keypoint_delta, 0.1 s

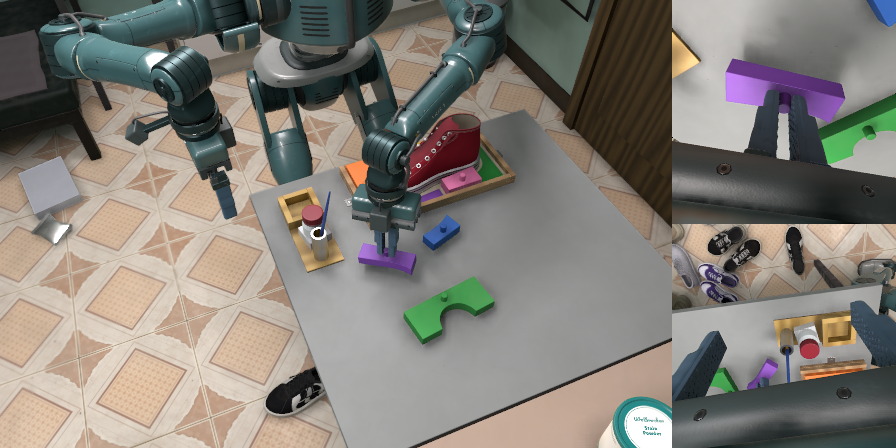R -226 666 632, 1 100 0, -44 0 90, 110. L 45 853 638, 1 98 -17, 94 -7 -34, 11. Base. Camera 1647, -4 77 63, 100 6 0

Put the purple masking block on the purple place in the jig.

R500500500 L511492510485503511510502515 B500500500
